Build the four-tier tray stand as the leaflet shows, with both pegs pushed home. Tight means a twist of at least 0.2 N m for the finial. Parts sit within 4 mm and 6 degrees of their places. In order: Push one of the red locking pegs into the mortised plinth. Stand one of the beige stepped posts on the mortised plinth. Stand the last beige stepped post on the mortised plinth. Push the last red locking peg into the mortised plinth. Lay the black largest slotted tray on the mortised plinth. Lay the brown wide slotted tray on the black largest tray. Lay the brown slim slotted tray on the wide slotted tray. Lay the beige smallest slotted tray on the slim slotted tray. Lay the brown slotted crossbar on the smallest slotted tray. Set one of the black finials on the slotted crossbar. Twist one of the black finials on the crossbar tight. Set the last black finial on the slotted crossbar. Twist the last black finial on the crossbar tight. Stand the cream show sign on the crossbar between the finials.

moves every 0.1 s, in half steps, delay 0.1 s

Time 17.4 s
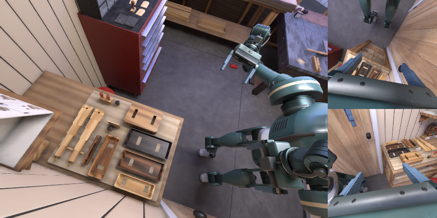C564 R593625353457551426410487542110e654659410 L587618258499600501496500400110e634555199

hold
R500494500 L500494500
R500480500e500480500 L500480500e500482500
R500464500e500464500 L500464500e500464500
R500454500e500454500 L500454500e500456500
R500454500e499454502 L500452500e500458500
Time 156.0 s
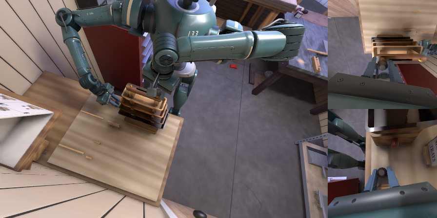C564 R457700350554584493486501401026e400626418 L507620322499600500410499544033e581557331

L500498500502390499500
L502500499502390499500e486468539
L500500500500404500466
L500500500499480498500
L500500500500566500500
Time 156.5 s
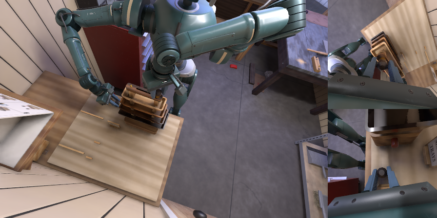C564 R457700350554584493486501401026e400626418 L507620323499600501414499449033e578549340

L501502498500606500500
L500502500500612500500
L500502500500612500500
L500502500500612500500e508528471
L500502500501612502500
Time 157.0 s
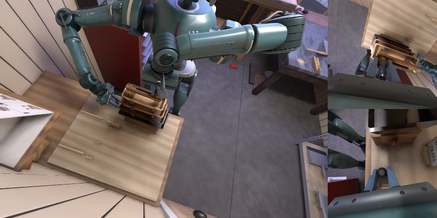C564 R457700350554584493486501401026e400626418 L507620323500600500404500530025e581556331

L500502500501610502500
R500500500 L500502500500612500500
L498502501500610500500e502528479
L498502501501610502500
L500504500501612502500
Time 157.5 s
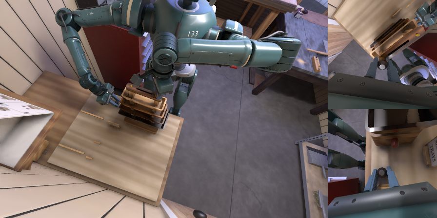C564 R457700350554584493486501401026e400626418 L507620322500600500477500597025e582564325

L500504500501610502500
L498504501500610500500e499528484
L498504501500610500500
L498504501500612500500
L500504500501612502500e498526486
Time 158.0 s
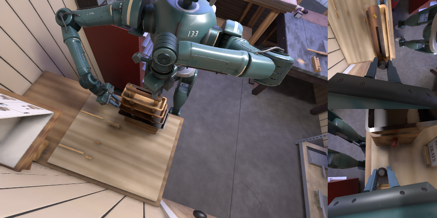C564 R457700350554584493486501401026e400626418 L507620322499600500572501569025e582572319

L500504500501612502500
L499504502501612502500
L498504501500612500500
L498504501500612500500e495522491
L498504501501612502500
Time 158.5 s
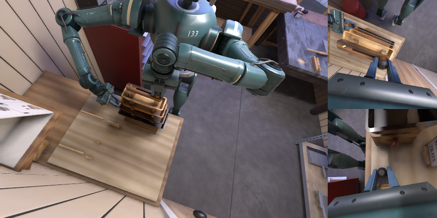C564 R457700350554584493486501401026e400626418 L507620322499600500593501463025e581580315

L499504502501612502500
L499504502500606500500
L499504502500564500500
L498504501500524500500
hold
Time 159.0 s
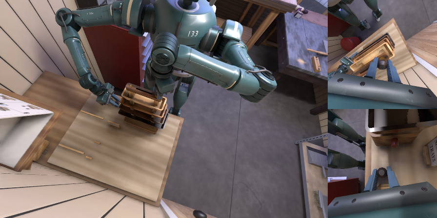C564 R457700350554584493486501401026e400626418 L507620322499600500537500407025e579585314

hold
L500504500500454500510e506488505
L500504500500406500508
L500502500500388500500
L498500501501388502500e509472510
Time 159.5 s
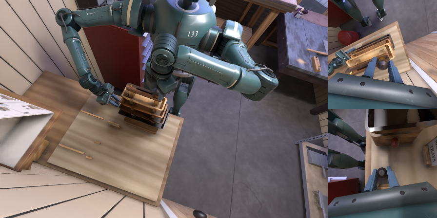C564 R457700350554584493486501401026e400626418 L507621322500600500565501424034e580583315

L500500500500388500500
L500498500500388500500
L500500500500390500500
L500500500500388500500
L500500500500390500500e504470515
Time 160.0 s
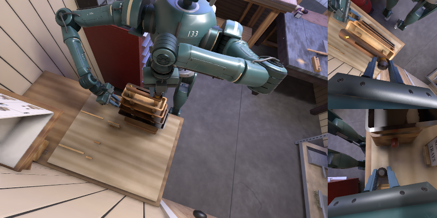C564 R457700350554584493486501401026e400626418 L507620322499600500598501518033e582576317

L500498500500390500500
L500498500500388500500
L502500499500388500500
L502500499500390500500e501468518
L500500500500390500500
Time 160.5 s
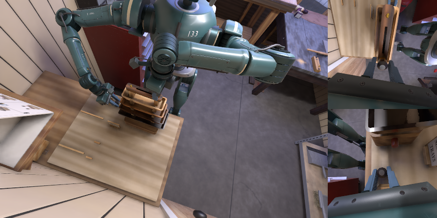C564 R457700350554584493486501401026e400626418 L507620322499600500534500594033e582569321

L500500500500388500500
L500500500500390500500e497470524
L500500500500390500500
L500498500500388500500
L500498500500390500500e494468529
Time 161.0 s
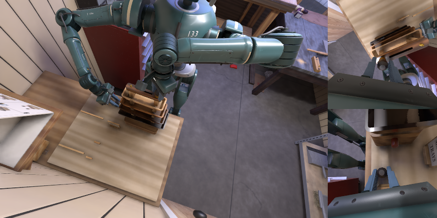C564 R457700350554584493486501401026e400626418 L507621323499600500436500577033e582561327

L500500500500390500500
L500500500500388500500
L502500499502390499500
L501500498502388499500e486468537
L500500500500404500466
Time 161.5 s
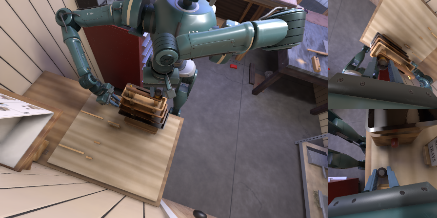C564 R457700350554584493486501401026e400626418 L507621323499600501401499484033e580553335

L498498501499482498500
L500500500499566498500
L501502498500604500500
L502502499500610500500
L501502502500612500500
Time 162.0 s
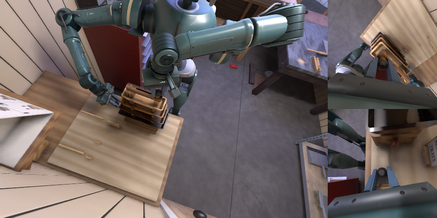C564 R457700350554584493486501401026e400626418 L507620322500600500401500488025e580553335

L500502500500612500500e508530471
L500502500500612500500
L500502500500612500500
L500502500500610500500e503530476
L500502500500612500500
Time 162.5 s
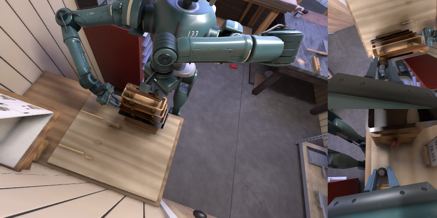C564 R457700350554584493486501401026e400626418 L507620323500600500440500580025e582561327

L500502500500612500500
L500502500500612500500e501528481
L500502500500612500500
L500504500500610500500
L500504500502612499500
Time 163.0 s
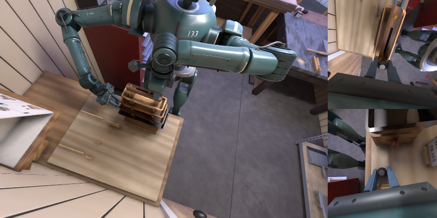C564 R457700350554584493486501401026e400626418 L507620322499600499538501592025e582569321

L498504501502610499500e498526486
L498504501500610500500
L498504501500610500500
L500504500502610501500
L500504500502610501500e497522490
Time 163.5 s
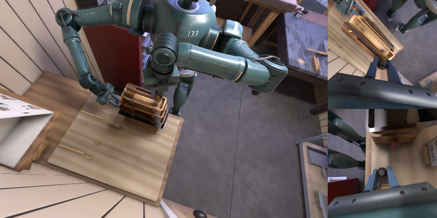C564 R457700350554584493486501401026e400626418 L507620322499600499599501513025e581577317

L498504501500612500500
L499504502500612500500
L498504501501612502500
L498504501501604502500
L499504502500566500500
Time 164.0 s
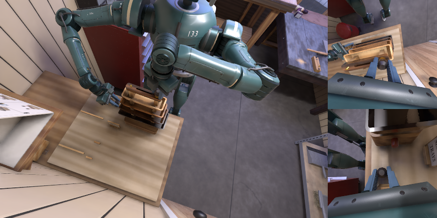C564 R457700350554584493486501401026e400626418 L507620322499600500562501422025e580583314

L499504502502524499500
L498504501502504499500
hold
L500500500500500500500
hold
hold
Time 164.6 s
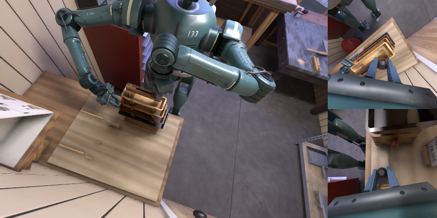C564 R457700350554584493486501401026e400626418 L507620322499600500536501407025e579585314

hold
L500502500500452500510e506478507
L500504500502406499508e512460513
L501504502502390499500
L500500500500388500500
L500498500500390500500e506472513
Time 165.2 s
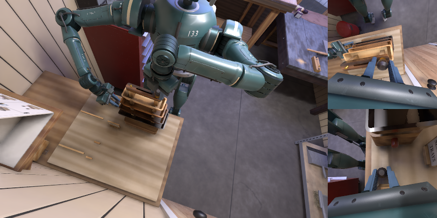C564 R457700350554584493486501401026e400626418 L507621323499600501585501448033e581579316

L500500500500388500500
L500500500500388500500
L500500500500390500500
L500498500500390500500e503468518
L500498500500388500500
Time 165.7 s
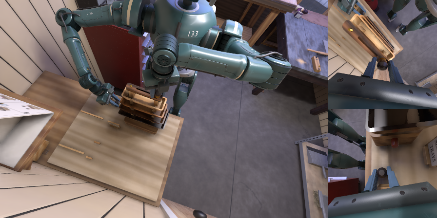C564 R457700350554584493486501401026e400626418 L507621323499600500593501537033e582573319

L500500500500390500500e501480512
L500500500500388500500
L499500498500388500500
L500500500500390500500
L500500500500390500500e498468523
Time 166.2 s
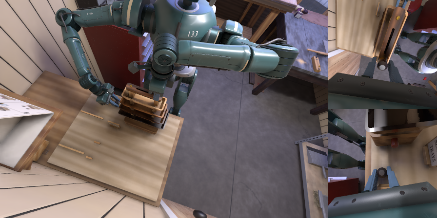C564 R457700350554584493486501401026e400626418 L507621322499600500514500599033e582566323

L502500499500388500500
L502498499500388500500
L500500500502390499500
L500500500502388499500e492468529
L500498500500388500500
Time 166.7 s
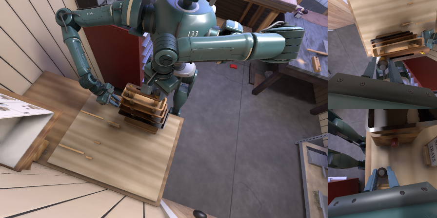C564 R457700350554584493486501401026e400626418 L507621322499600500422500562033e582558329

L500498500500390500500
L500500500500390500500
L499500498500390500500e484468540
L500500500499406498466
L500498500500482500500
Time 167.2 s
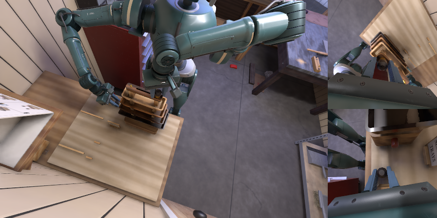C564 R457700350554584493486501401026e400626418 L507621322499600500407499464033e579550338

L500500500500564500500
L502502499500604500500
L500502500500610500500
L500502500500610500500
L500502500500612500500e508528471
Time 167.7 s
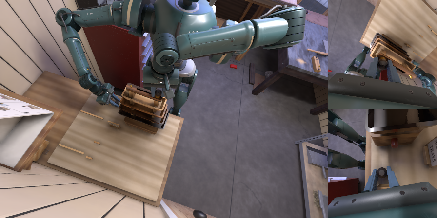C564 R457700350554584493486501401026e400626418 L507621323500600500400500509026e580554334

L500502500500610500500
L500502500500612500500
L500502500500610500500
L500502500500610500500e504530478
L500504500500612500500
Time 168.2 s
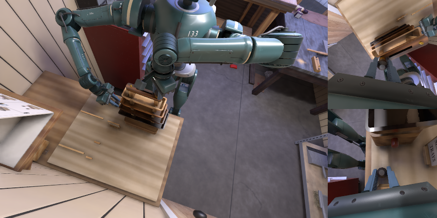C564 R457700350554584493486501401026e400626418 L507621322499600500458500591026e582562326

L500504500500610500500
L500504500500612500500e501528481
L500504500500612500500
L498504501500612500500
L498504501501612502500
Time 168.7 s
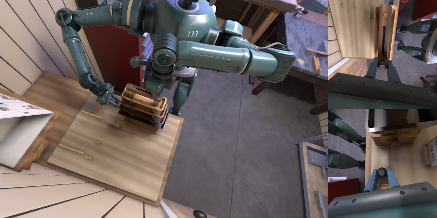C564 R457700350554584493486501401026e400626418 L507621322499600500556501583026e582570321

L500504500501612502500e498526486
L500504500500612500500
L498504501500610500500
L498504501500612500500
L498504501500610500500e495522491
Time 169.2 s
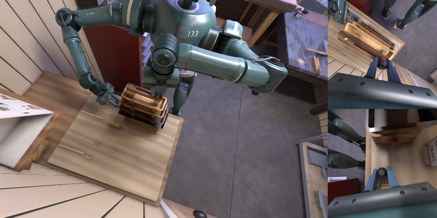C564 R457700350554584493486501401026e400626418 L507621322499600500599501483026e581579316

L499504502501612502500
L499504502501612502500
L498504501500606500500
L498504501500564500500
L500504500500524500500
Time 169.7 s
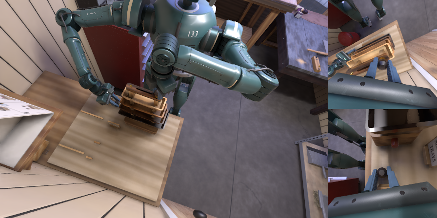C564 R457700350554584493486501401026e400626418 L507621322499600500541501409026e580585314

L501504502
hold
L500500500
hold
hold
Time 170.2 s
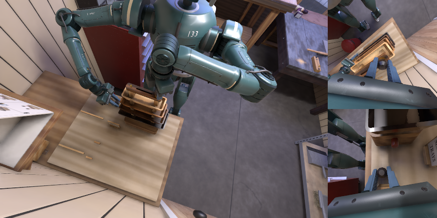C564 R457700350554584493486501401026e400626418 L507621322499600500536501407026e580585314

L500500500
L500500500500496500510
L500502500500462500508
L499504502500418500500
L499502502500394500500
L500500500500390500500e507476508
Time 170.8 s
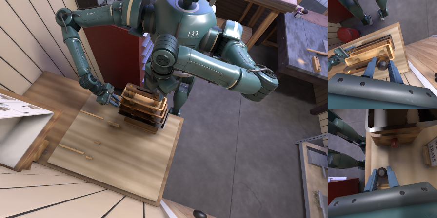C564 R457700350554584493486501401026e400626418 L507621323499600500576501436034e580583315

L499500498502388499500
L500500500500388500500
L500500500500390500500e506472513
L500500500500388500500
L500498500500388500500
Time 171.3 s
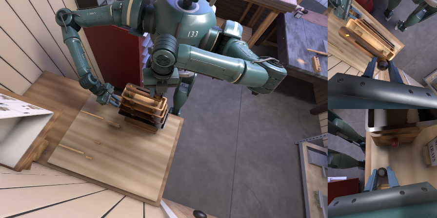C564 R457700350554584493486501401026e400626418 L507621323499600500594501534034e582576318

L500500500500388500500
L500500500500388500500e504470515
L500500500500388500500
L500498500500390500500
L502500499500390500500e502470520
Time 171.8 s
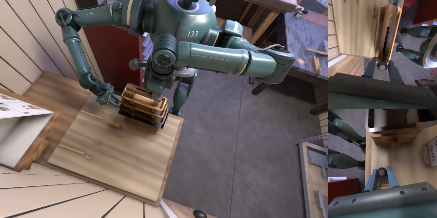C564 R457700350554584493486501401026e400626418 L507621323499600500518500598034e582568322

L501500498500390500500
L500500500500390500500
L500500500500388500500
L500500500500388500500e495466526
L500498500500388500500
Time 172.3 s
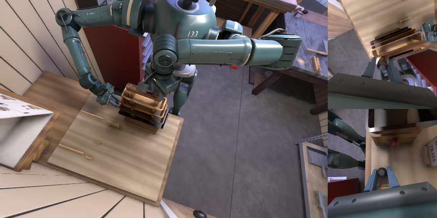C564 R457700350554584493486501401026e400626418 L507621322499600500431500573034e582562326

L500498500500390500500
L500500500500388500500
L500500500500388500500e489466534
L500498500502390499500
L500498500502396499466
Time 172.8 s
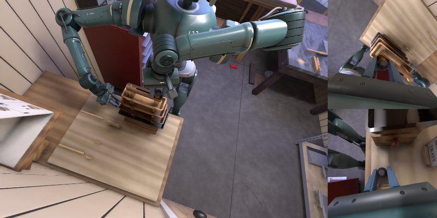C564 R457700350554584493486501401026e400626418 L507621323500600500402500478034e580553334

L502500499500464500500
L502500499498550501500
L500502500500600500500e511526472
L500502500500610500500
L500502500500610500500
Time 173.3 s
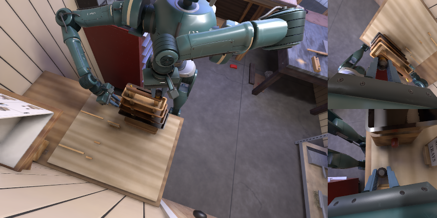C564 R457700350554584493486501401026e400626418 L507621322500600500400500495025e580553334

L500502500500612500500
L500502500500612500500
L500502500500612500500e505530476
L500502500500612500500
L500502500500612500500
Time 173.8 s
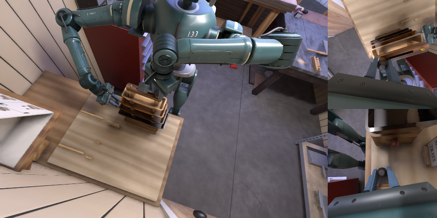C564 R457700350554584493486501401026e400626418 L507621322500600500445500583025e582562326

L500502500500612500500
L500502500500610500500e501526481
L500502500500612500500
L500504500500612500500
L500504500500610500500
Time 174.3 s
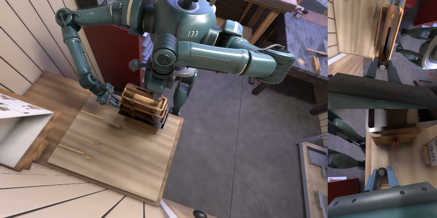C564 R457700350554584493486501401026e400626418 L507621322499600499553501585025e582572320

L500504500500612500500e498526486
L498504501500612500500
L498504501500612500500
L500504500502612499500
L500504500502612501500e497524490
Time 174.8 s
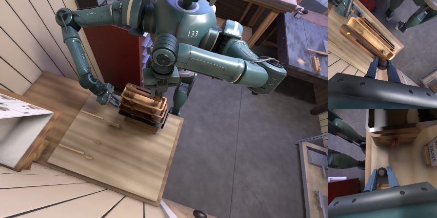C564 R457700350554584493486501401026e400626418 L507621322499600500600501508025e581577317

L500504500501612502500
L498504501500612500500
L498504501500612500500
L498504501500608500500e494520493
L498504501501572502500
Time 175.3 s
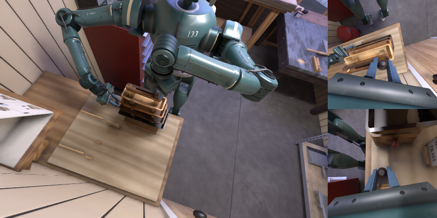C564 R457700350554584493486501401026e400626418 L507621322499600500557501418025e580584314

L498504501500532500500
hold
hold
L499504502500520500500
L501504502500538500500
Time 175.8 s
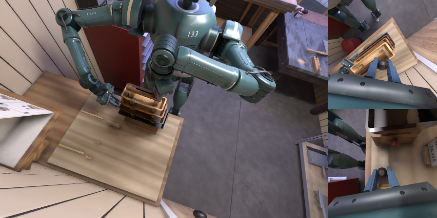C564 R457700350554584493486501401026e400626418 L507621322499600500535501406025e579586314

L498504501502530499500
L498504501
hold
hold
L500500500500500500500
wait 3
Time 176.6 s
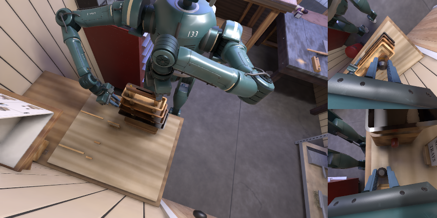C564 R457700350554584493486501401026e400626418 L507621322499600501518501402025e579587313

L498502501500454500510
L499504502500408500508
L499504502500392500500
L500502500500392500500e507476508
L500500500500388500500
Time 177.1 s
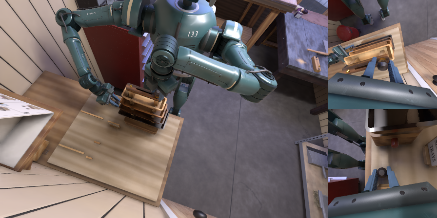C564 R457700350554584493486501401026e400626418 L507622323499600500573501432033e580585314

L500498500500388500500
L500498500500390500500
L501500498500390500500e505474511
L500500500502388499500
L500500500502390499500
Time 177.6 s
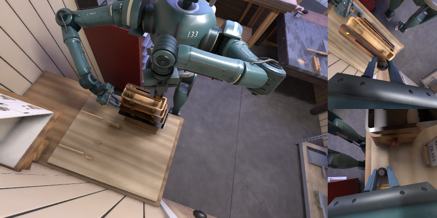C564 R457700350554584493486501401026e400626418 L507622322499600500596501528033e581578317

L500500500499392498500
L500500500499390498500e503468516
L500500500500390500500
L500500500500390500500
L502500499500390500500
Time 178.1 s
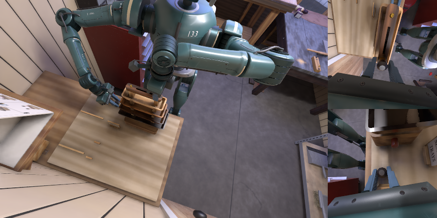C564 R457700350554584493486501401026e400626418 L507622323499600501526500597033e582571320

L500498500499404498466e501472518
L500500500500478500500
L500500500500558500500
L500502500500596500500
L500502500500602500500e500524485
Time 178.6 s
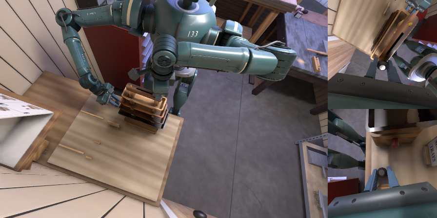C564 R457700350554584493486501401026e400626418 L507621322500600500506500600026e582568322

L500502500501604502500
L500500500500488500500
hold
hold
hold
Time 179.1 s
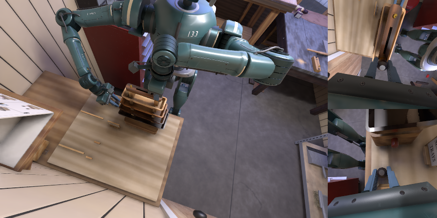C564 R457700350554584493486501401026e400626418 L507621322500600500530500596026e582571320

L500500500500498500500
L500500500500498500512
hold
L500498500
R500494500 L500492500
R500484500 L500484500
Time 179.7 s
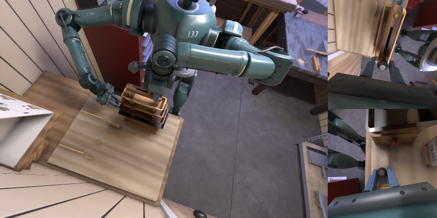C564 R457700350554584493486501401026e400626418 L507621322500600500529500596037e582571320

R501468498 L502474499
R503452497500502500500 L506466500500498500500
R505436494500508500500 L521460500500494500500
R508422493500510500500 L539458499500490500500
R514412490500514500500 L561464501498486501500
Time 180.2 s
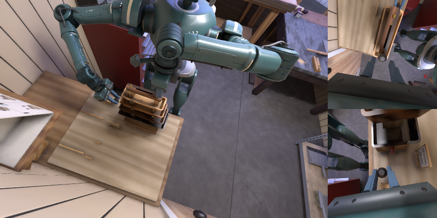C564 R458687349553584491482501402026e399623420 L510613322500600500526500597037e584568322

R517404487500516500500 L578470502498484501500
R517402487500518500500 L583474507500482500500e580490518
R517402487500518500500 L581480508500480500500
R517404487500518500500 L565486508499484498500
R518402484499518498500 L547490505501484498500
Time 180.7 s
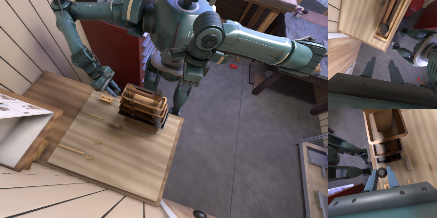C564 R462661345550585483467501406026e398616421 L531606324499600499510501600037e603566326

R516402485499516498500 L525494501502456499500
R515404487500514500500e499472473 L508498500500420500500
R517402487500514500500 L500500500500400500500e505472526
R519404486500514500500 L500500500500398500500
R525410485500516500500 L500498500500400500500
